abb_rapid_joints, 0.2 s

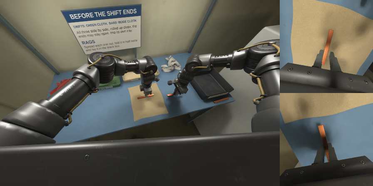R joints 89 38 -120 99 -60 -5 49, 497 -305 52, 0 0 -100, 98 19 0, 13. L joints 80 -14 -108 59 -72 -1 86, 507 -69 43, 0 0 -100, -98 -19 0, 22. Torso joints 838. Base. Head -3 57. Camera 120 -4 670, 54 -3 -84, -5 -100 0
T_ROB_R: MoveAbsJ [89.4,38.2,-119.7,99.4,-60.2,-5.1,48.8], vmax, fine, tool0;
T_ROB_R: g_MoveTo 13.4;
T_ROB_L: MoveAbsJ [79.9,-14.4,-107.7,59.3,-72.1,-0.9,86.1], vmax, fine, tool0;
T_ROB_L: g_MoveTo 21.6;
Set_torso [837.7];
Set_base [0.0,0.0,0.0];
Set_head [-2.9,57.4];

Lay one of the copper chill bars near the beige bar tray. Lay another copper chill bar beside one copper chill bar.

T_ROB_R: MoveAbsJ [89.5,38.3,-119.7,99.4,-60.2,-5.1,48.9], vmax, fine, tool0;
T_ROB_R: g_MoveTo 6.8;
T_ROB_L: MoveAbsJ [79.9,-14.4,-107.6,59.5,-72.1,-1.0,86.3], vmax, fine, tool0;
